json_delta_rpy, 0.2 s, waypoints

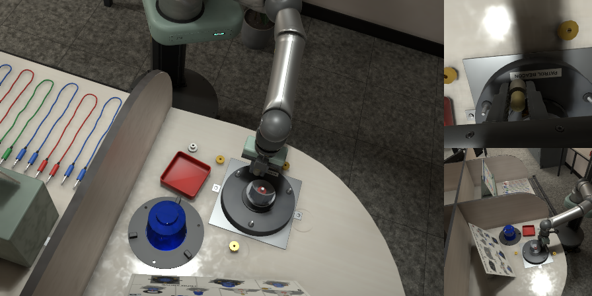R 683 86 52, 0 0 -100, 53 85 0, 21. Base. Camera 1218 -300 1169, -47 23 -85, 25 96 12

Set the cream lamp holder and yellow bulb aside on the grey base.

{"arm": {"position": {"x": 0.0, "y": 0.0, "z": -2.0}, "grip": 0.00}}
